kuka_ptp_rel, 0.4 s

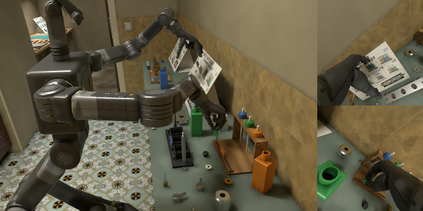R joints 94 21 -99 86 -128 73 -108, 591 -65 912, 1 -11 -99, 100 0 1, 0, tips 15 40 124, 23 55 125, 7 55 125, -10 40 59, -21 39 54. L joints 88 48 -49 93 63 -98 34, 553 291 1132, 0 0 -100, -100 0 0, 96, tips 15 12 123, 24 -105 124, 6 -106 125, -10 -40 66, -22 -39 60. Torso joints 277. Base. Camera 315 -964 1470, 5 90 -43, 99 -8 -7

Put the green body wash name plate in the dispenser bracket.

R: PTP_REL {A1 4.05, A2 4.97, A3 -0.73, A4 20.67, A5 -1.35, A6 12.03, A7 10.29}
R: SET_ring({ring_x 0.2, ring_y 0.7, ring_z -1.7})
R: SET_little({little_x -0.5, little_y 1.3, little_z -2.1})
L: PTP_REL {A1 0.00, A2 -0.05, A3 -0.02, A4 -0.12, A5 -0.03, A6 0.04, A7 -0.06}
